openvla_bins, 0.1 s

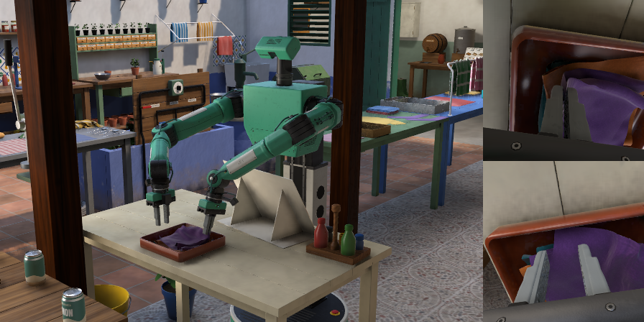R -309 236 2431, 4 98 18, 68 -15 72, 32. L -133 270 2392, -22 97 8, -65 -9 -75, 3. Base. Camera 887, -1 -97 -24

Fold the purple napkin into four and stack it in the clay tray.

127 131 128 128 128 128 75 128 128 128 128 128 128 13 128 128 128
